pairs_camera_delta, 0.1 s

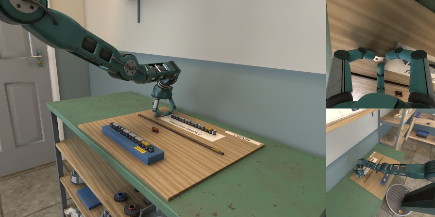R -10 36 1091, -4 96 29, 53 27 -81, 28, tips 0 -23 136, 19 11 136, -19 11 136. Base. Camera 368, 3 -95 -30

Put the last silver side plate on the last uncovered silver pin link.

position x=+0 y=+3 z=+1 rotation rx=+0.1 ry=+0.0 rz=-0.1 grip=+1 thumb thumb_x=+0 thumb_y=+0 thumb_z=+0 index index_x=+0 index_y=+0 index_z=+0 middle middle_x=+0 middle_y=+0 middle_z=+0 | base forward=+0 left=+0 turn_left=+0.0
